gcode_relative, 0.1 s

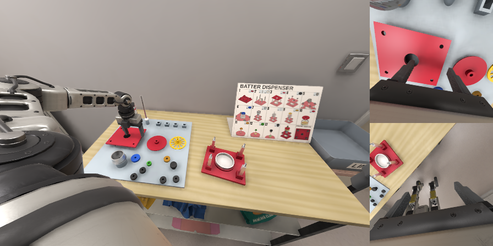R 365 -172 330, 0 0 -100, 0 -100 0, 110. L 314 575 63, 0 0 -100, 49 -87 0, 82. Base. Head 39 39. Camera 107 54 532, 60 49 -63, 63 -78 0

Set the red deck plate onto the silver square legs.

T2 G91 G1 X-0.6 Y0.8 Z-6.0
